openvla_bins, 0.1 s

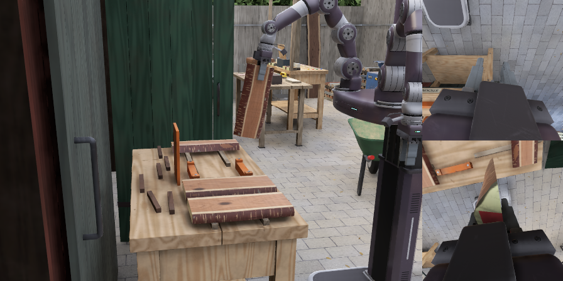R 222 -292 1942, -18 96 23, -15 -26 95, 34. L 649 63 1398, 0 96 27, -2 27 -96, 36. Base. Camera 630, 0 -96 -26

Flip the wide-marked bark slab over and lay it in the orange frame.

128 128 128 136 87 118 0 128 128 128 128 128 128 98 128 128 128
